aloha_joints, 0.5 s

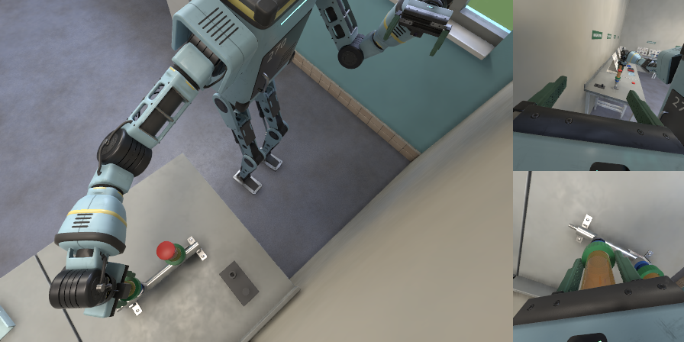R joints -11 71 50 53 -120 99 100, 176 -827 160, 0 1 -100, -48 88 0, 58. L joints 50 0 7 118 88 -98 151, 413 81 432, 7 -100 -7, -99 -6 -9, 110. Torso joints 500. Base. Camera 443 -631 941, -23 33 -92, 80 60 1
[0.872, 0.001, 0.115, 2.060, 1.536, -1.709, 2.628, 1.00, -0.184, 1.233, 0.879, 0.932, -2.099, 1.735, 1.750, 0.52, 0.500, 0.000, 0.000, 0.000]

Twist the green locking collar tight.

[0.871, 0.002, 0.116, 2.060, 1.537, -1.709, 2.628, 1.00, -0.171, 1.221, 0.839, 0.918, -2.091, 1.699, 1.747, 0.47, 0.500, 0.000, 0.000, 0.000]
